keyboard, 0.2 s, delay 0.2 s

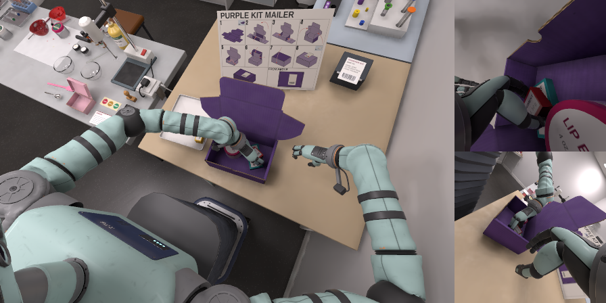R 164 668 187, -7 100 5, -82 -9 57, 36, tips 13 15 105, 18 64 105, 4 64 105. L 9 783 244, 29 93 24, -64 0 77, 45, tips 13 -9 104, 18 -66 105, 3 -66 105. Base. Camera 1623, -12 94 32, 99 13 0

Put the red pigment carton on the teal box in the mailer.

R> x1 L> z5 thumb 0 3 0 index 0 -3 0 middle 0 -3 0
